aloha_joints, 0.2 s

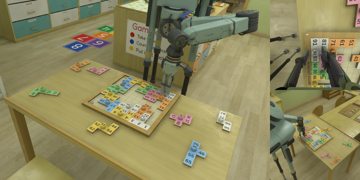R joints -88 106 87 142 77 79 -133, 511 75 45, 0 0 -100, 98 -19 0, 40. Torso joints 550. Base. Camera 1390 178 603, -79 -24 -56, -34 94 8
[-1.528, 1.852, 1.515, 2.487, 1.350, 1.381, -2.319, 0.33, 0.550, 0.000, 0.000, 0.000]

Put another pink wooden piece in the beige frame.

[-1.524, 1.861, 1.491, 2.437, 1.317, 1.402, -2.282, 0.33, 0.550, 0.000, 0.000, 0.000]
